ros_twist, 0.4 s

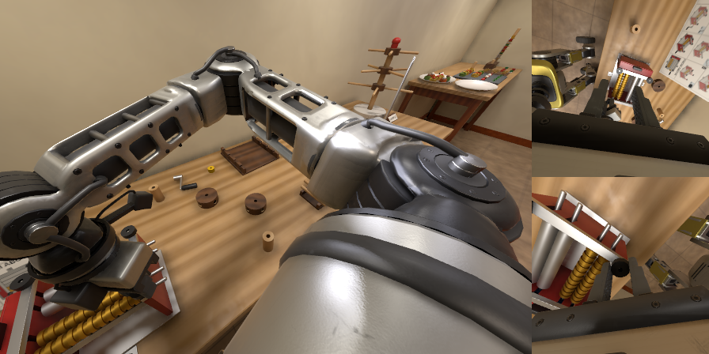R 317 -11 989, 0 0 -100, -83 -55 0, 26. L 359 215 1267, 0 0 -100, 98 -17 0, 37. Base. Head -52 42. Camera 91 -66 1324, 45 -59 -67, -79 -61 0

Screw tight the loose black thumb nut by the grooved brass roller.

right_twist: {linear: {x: 0.000, y: 0.000, z: 0.000}, angular: {x: 0.00, y: 0.00, z: -2.12}}
right_gripper: {position: 0.000}
left_twist: {linear: {x: 0.000, y: 0.000, z: 0.000}, angular: {x: 0.00, y: 0.00, z: 0.00}}
left_gripper: {position: 0.037}
cmd_vel: {linear: {x: 0.000, y: 0.000}, angular: {z: 0.000}}
head: {pan: 0.00, tilt: 0.00}
